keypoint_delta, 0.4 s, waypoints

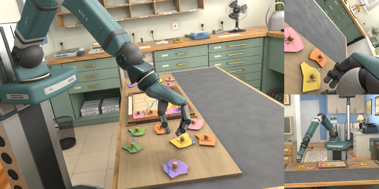R 49 312 547, -7 98 -21, 95 0 -31, 15, tips 15 32 125, 24 61 126, 6 61 125. Camera 377, -4 34 94, 99 12 0

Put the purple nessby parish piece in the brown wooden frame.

R490508414492500503498499493t500500500i500500500m500500500
